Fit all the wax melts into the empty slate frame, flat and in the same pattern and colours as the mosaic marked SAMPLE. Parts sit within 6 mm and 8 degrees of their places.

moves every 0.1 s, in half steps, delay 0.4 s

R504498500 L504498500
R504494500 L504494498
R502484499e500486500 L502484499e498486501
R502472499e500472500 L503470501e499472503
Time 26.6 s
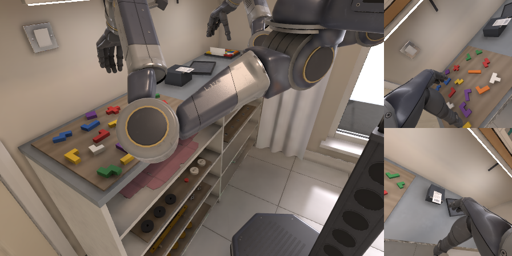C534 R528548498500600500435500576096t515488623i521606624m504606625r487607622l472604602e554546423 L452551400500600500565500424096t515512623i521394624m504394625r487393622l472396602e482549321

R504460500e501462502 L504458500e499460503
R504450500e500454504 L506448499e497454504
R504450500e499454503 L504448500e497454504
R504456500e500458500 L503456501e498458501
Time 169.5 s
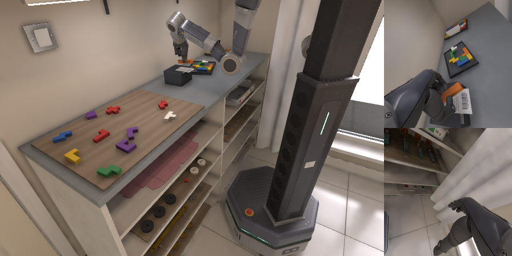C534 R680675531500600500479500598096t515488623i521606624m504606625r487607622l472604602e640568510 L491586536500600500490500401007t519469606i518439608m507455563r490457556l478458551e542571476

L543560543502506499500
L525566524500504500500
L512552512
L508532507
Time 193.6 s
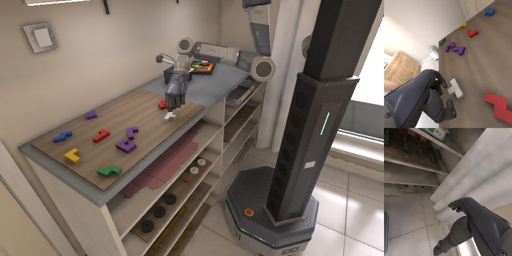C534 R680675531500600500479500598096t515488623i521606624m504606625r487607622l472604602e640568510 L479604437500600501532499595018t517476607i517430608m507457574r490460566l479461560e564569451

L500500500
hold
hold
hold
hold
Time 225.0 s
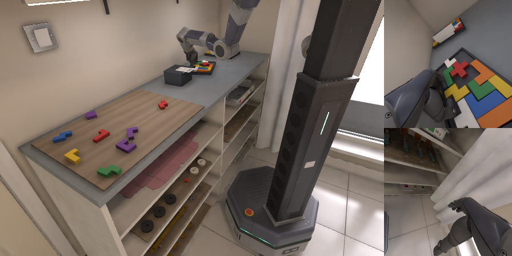C534 R680675531500600500479500598096t515488623i521606624m504606625r487607622l472604602e640568510 L501610586500600500470500404014t518474606i517433608m507456570r490459561l478460555e538562503

L502454499r500499501
L502440499r500499501
L501434497
L501432497
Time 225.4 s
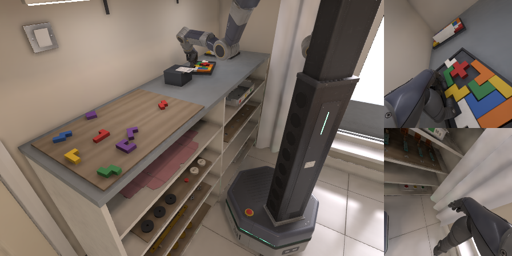C534 R680675531500600500479500598096t515488623i521606624m504606625r487607622l472604602e640568510 L501609586500600500470500404014t517474606i517433608m507456574r490461564l478461559e538562503

L502436499
L500446500
L501464497
L501484497
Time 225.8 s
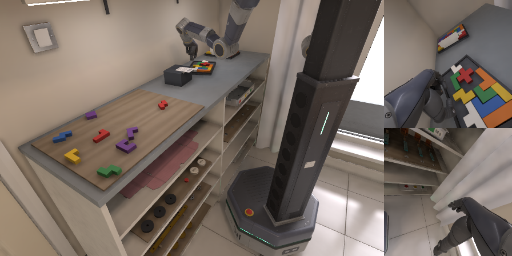C534 R680675531500600500479500598096t515488623i521606624m504606625r487607622l472604602e640568510 L501599586500600500471500404014t517474606i517433608m507456574r490460566l478461560e537561504

hold
hold
hold
hold
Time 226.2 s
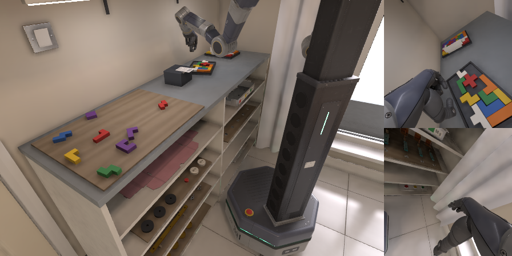C534 R680675531500600500479500598096t515488623i521606624m504606625r487607622l472604602e640568510 L501586586500600500470500404014t517474606i517433608m507456574r490460566l478461560e536560506

B498502500
B494506500
B489511500
B484516500
B480520500
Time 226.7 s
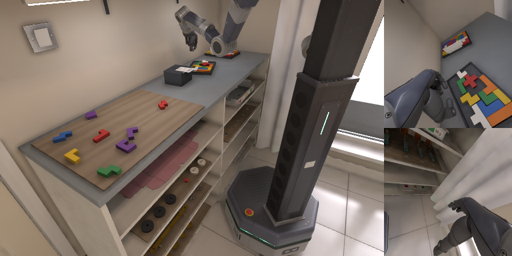C534 R680675531500600500479500598096t515488623i521606624m504606625r487607622l472604602e640568510 L501585586500600500470500404014t517474606i517433608m507456574r490460566l478461560e536560507

B476524500
B472527500
B469531500
B466535500
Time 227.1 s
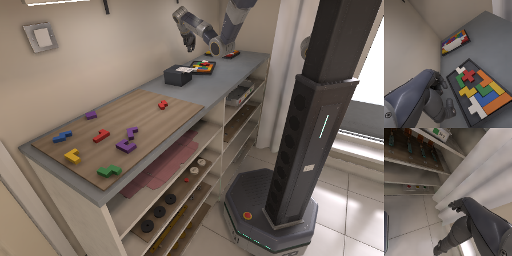C534 R676675525500600500479500598096t515488623i521606624m504606625r487607622l472604602e637568505 L497585580500600499470499404014t517474606i517433608m507456574r490460566l478461560e532560501

B462538500
B459540500
B457543500
B455545500
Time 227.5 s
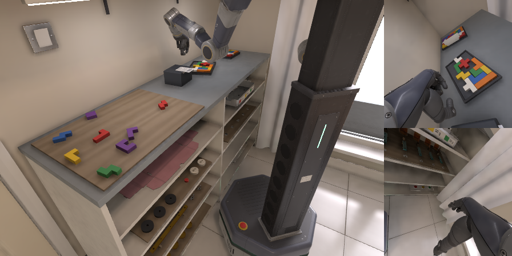C534 R666675509500600500479500598096t515488623i521606624m504606625r487607622l472604602e627568491 L487585564500600499470499404014t517474606i517433608m507456574r490460566l478461560e523560487

B453547500
B452548501
L499498498 B451549501
B450550500
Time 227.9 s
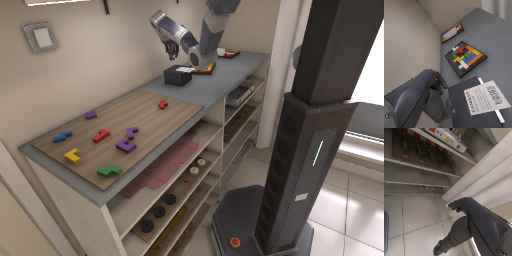C534 R652675487500600500479500598096t515488623i521606624m504606625r487607622l472604602e613568469 L473585542500600500470500404014t517474606i517433608m507456574r490460566l478461560e509560465

B449550500
B450550500
B451550500
B452548500
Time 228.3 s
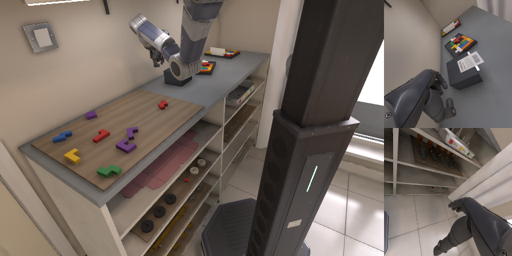C534 R635675462500600500479500598096t515488623i521606624m504606625r487607622l472604602e597568444 L456585516500600500471500404014t517474606i517433608m507456574r490460566l478461560e492560440

B453546500
B455545500
B457543500
B459540500
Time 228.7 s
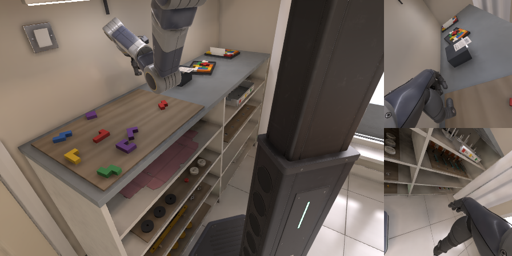C534 R617675435500600500479500598096t515488623i521606624m504606625r487607622l472604602e579568417 L438585489500600500471500404014t517474606i517433608m507456574r490460566l478461560e475559413

B462538500
B466535500
B469531500
B473527500
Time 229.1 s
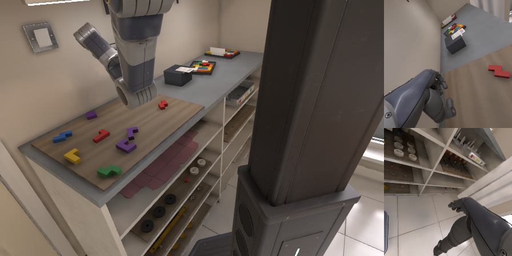C534 R602675411500600500479500598096t515488623i521606624m504606625r487607622l472604602e564568393 L423585466500600500471500404014t517474606i517433608m507456574r490460566l478461560e460559389

B477523500
B481519500
B485515500
B489511500
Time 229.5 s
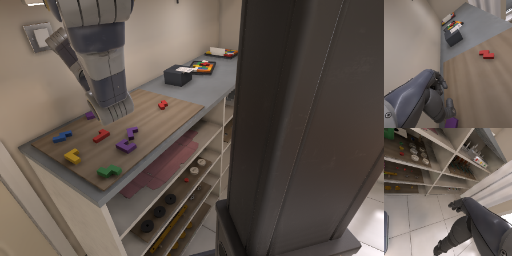C534 R591675393500600500479500598096t515488623i521606624m504606625r487607622l472604602e552568374 L411586448500600500471500404014t517474606i517433608m507456574r490460566l478461560e447559371

B493506500
hold
hold
hold
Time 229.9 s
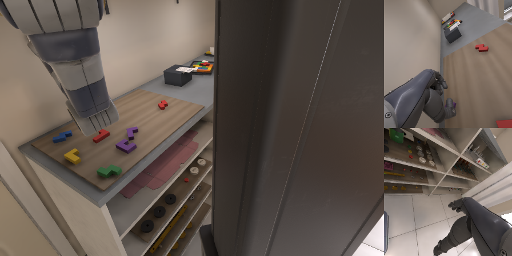C534 R585675385500600500479500598096t515488623i521606624m504606625r487607622l472604602e545568364 L406585439500600500471500404014t517474606i517433608m507456574r490460566l478461560e441559360

hold
hold
L510502484500502500500t500502500i500498500
L522510472500506500500
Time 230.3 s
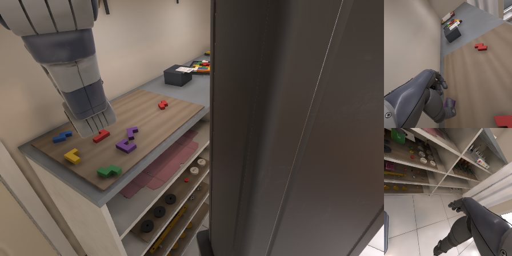C534 R584675383500600500479500598096t515488623i521606624m504606625r487607622l472604602e544568362 L405585438500600500471500404014t517474606i517433608m507456574r490460566l478461560e439559358

L534518457500508500500
L545524442500512500500
L555528426500514500500
L561532419500516500500
